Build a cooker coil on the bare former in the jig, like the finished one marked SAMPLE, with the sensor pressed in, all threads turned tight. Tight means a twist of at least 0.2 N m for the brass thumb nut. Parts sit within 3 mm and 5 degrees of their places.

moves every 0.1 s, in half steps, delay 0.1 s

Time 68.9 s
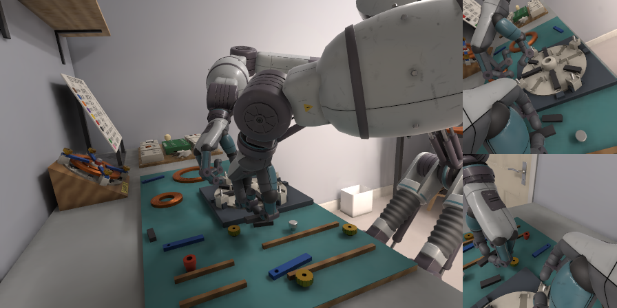C514 R489556402526593474427501432011t524536633i526580635m509554592e518474542 L513561374512599493550488414000t524457633i527428635m509446583e618489309

R371504471501532504500e487508435 L530482621509512503500
R371504469501532504500e489510433 L529494623509512505500
R373504470501528504500e491512433 L529500623511512504500t501493497m500499498
R384502473503522504500e490520429 L531500623511512502500
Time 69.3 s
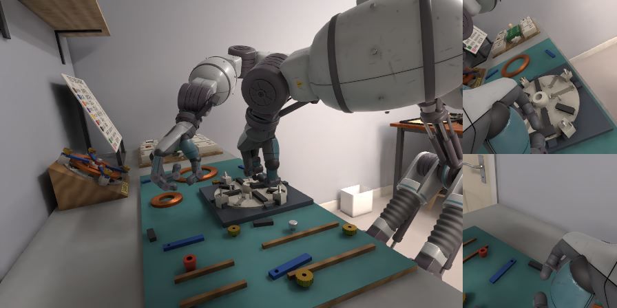C514 R462556397519593470414501449011t524536634i526580635m509555593e516476528 L519557399508600497543494410000t524457634i527428635m509446580e612487312

R411502478501516504500e495516446 L527500611509508503500
R441502486501510504500 L522502596507506503500
R470502493 L517502566504504501500
L511500539
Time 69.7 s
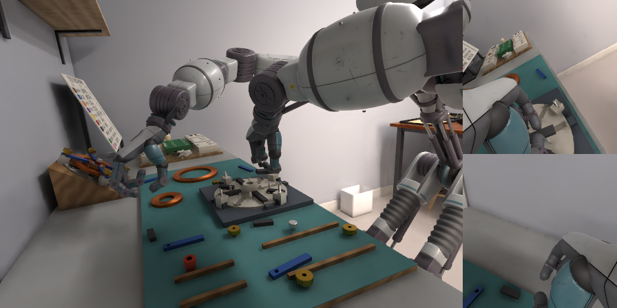C514 R445556393516594469409501458011t524536634i526580635m509555593e515480520 L524557421507600502538499407000t524457634i527428635m509445579e605487316

L505500515
R500500500
hold
hold
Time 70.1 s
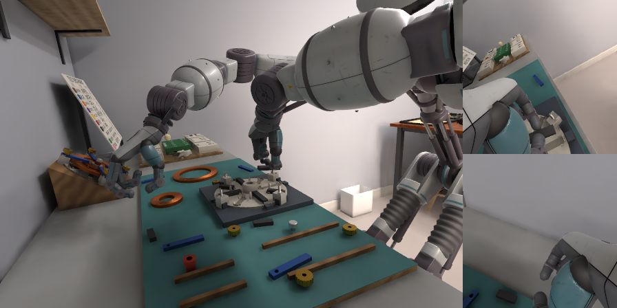C514 R445556393514594469409500458011t524536634i526580635m509555593e515480520 L525557424507600502537499407000t524457634i527428635m509445579e604487316

L498518498505500491500e492512503
L498538498508498485500e488524504
L498552498508498485500e485532507
L498552498504498489500
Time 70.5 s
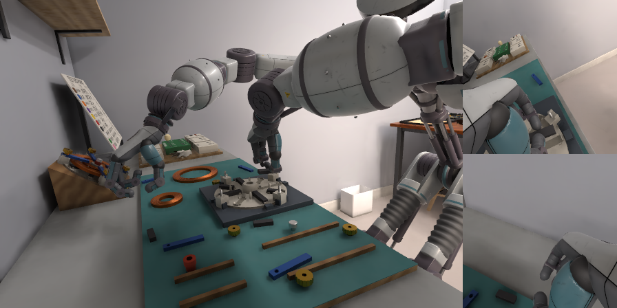C514 R445556393514594469409500458011t524536634i526580635m509555593e515480520 L525562424514599506538500407000t524457634i527428635m509445579e602491317

L498538500
L500526500
hold
L500504500
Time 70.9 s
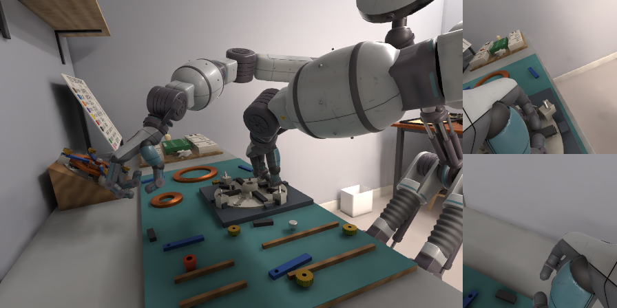C514 R445556393514594469409500458011t524536634i526580635m509555593e515480520 L525569424517598507538500408000t524457633i527428635m509445579e601494318

L500504500
hold
R502502498
R510514484
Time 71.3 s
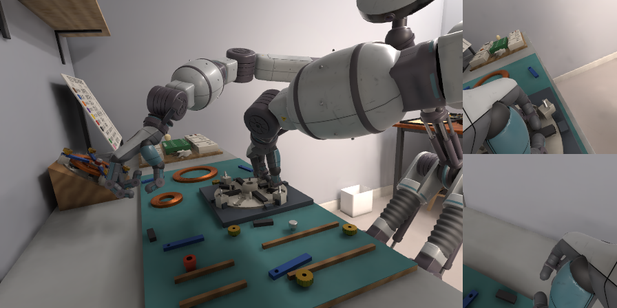C514 R445556393514594469409500458011t524536634i526580635m509555593e515480519 L525569424517598507539500408000t524457633i527428635m509445579e601495318

R519530466
R528546447
R533558440e499520445
R526566451e500524451
